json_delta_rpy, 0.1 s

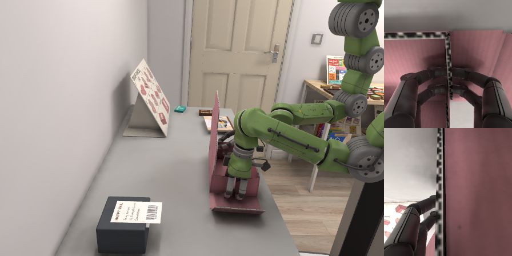R 477 -112 46, 80 2 -59, -3 100 0, 4, tips 18 -9 145, 18 11 142, -18 10 145, -18 -9 145. L 451 112 0, 11 -1 -99, 2 100 0, 0, tips 18 11 128, 18 -5 128, -18 -7 130, -18 8 131. Base. Camera 563 852 543, 3 -92 -40, -100 -6 6

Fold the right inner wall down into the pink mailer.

{"right": {"position": {"x": 0.3, "y": 0.5, "z": -4.7}, "grip": 0.00, "thumb": {"thumb_x": -0.1, "thumb_y": -2.0, "thumb_z": 0.5}, "middle": {"middle_x": 0.0, "middle_y": 1.6, "middle_z": 0.6}, "ring": {"ring_x": 0.0, "ring_y": -2.6, "ring_z": 1.4}}}
